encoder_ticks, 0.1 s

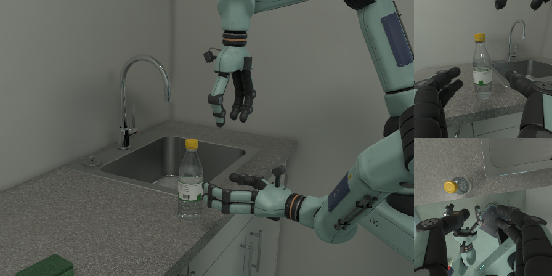R joints -5 11 -8 92 -46 91 121, 528 -362 273, 1 0 -100, -84 -54 -1, 55, tips 0 -40 176, 15 38 178, -15 38 178. L joints -9 67 26 118 -2 -76 76, 571 -277 120, 58 -81 0, -81 -58 0, 94, tips 0 59 177, 15 -58 178, -15 -58 178. Torso joints 536. Camera 952 656 559, -32 -90 -30, -94 33 3
1997,2173,1954,3097,1527,3079,3425,55,0,-40,176,15,38,178,-15,38,178,1944,2811,2344,3387,2023,1184,2908,94,0,59,177,15,-58,178,-15,-58,178,536

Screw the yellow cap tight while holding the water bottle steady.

1994,2126,1952,3151,1522,3075,3429,55,0,-39,176,15,38,178,-15,38,178,1963,2793,2350,3429,2026,1163,2906,95,0,59,176,15,-57,178,-15,-58,178,536
